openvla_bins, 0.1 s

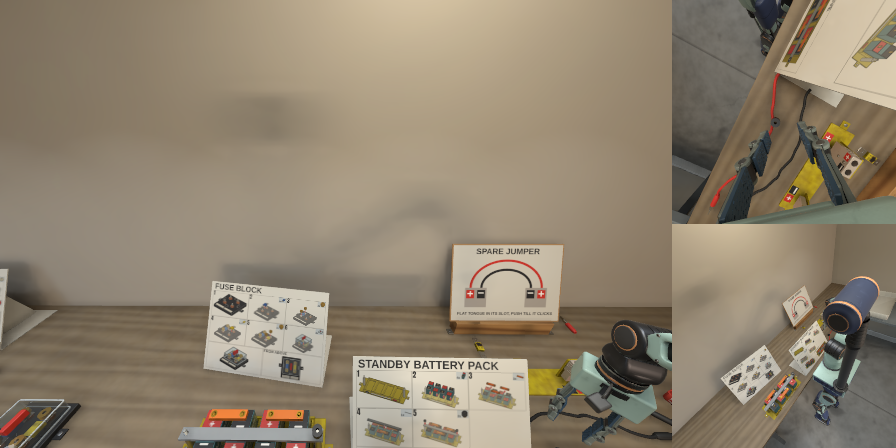R 550 463 523, -2 89 45, -69 -34 64, 48. Base. Camera 798, 0 -90 -44

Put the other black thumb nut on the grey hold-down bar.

131 140 133 128 127 127 89 128 128 128
